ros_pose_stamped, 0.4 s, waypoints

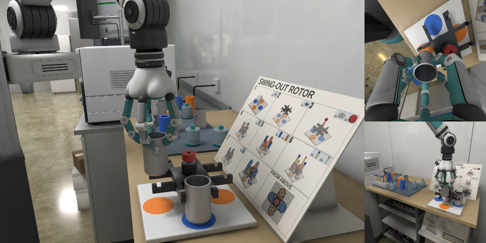R 189 -530 180, 1 0 -100, -25 -97 -1, 48, tips 0 -31 146, 30 -10 146, 18 27 146, -19 26 146, -30 -9 146. Base. Camera -87 -1059 376, 53 80 -27, 83 -56 -3
pose: {position: {x: 0.1890, y: -0.5301, z: 0.1799}, orientation: {x: -0.992, y: 0.124, z: -0.003, w: 0.003}}
gripper: {position: 0.0476}
thumb: {thumb_x: 0.0000, thumb_y: -0.0313, thumb_z: 0.1464}
index: {index_x: 0.0305, index_y: -0.0099, index_z: 0.1463}
middle: {middle_x: 0.0184, middle_y: 0.0265, middle_z: 0.1463}
ring: {ring_x: -0.0189, ring_y: 0.0256, ring_z: 0.1460}
little: {little_x: -0.0297, little_y: -0.0095, little_z: 0.1460}
base: {forward: 0.0000, left: 0.0000, turn_left: 0.000}

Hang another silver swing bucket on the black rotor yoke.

pose: {position: {x: 0.1865, y: -0.5343, z: 0.1749}, orientation: {x: -0.993, y: 0.122, z: -0.002, w: 0.001}}
gripper: {position: 0.0329}
thumb: {thumb_x: 0.0000, thumb_y: -0.0153, thumb_z: 0.1384}
index: {index_x: 0.0094, index_y: -0.0009, index_z: 0.1353}
middle: {middle_x: 0.0045, middle_y: 0.0065, middle_z: 0.1356}
ring: {ring_x: -0.0069, ring_y: 0.0095, ring_z: 0.1378}
little: {little_x: -0.0079, little_y: -0.0030, little_z: 0.1357}
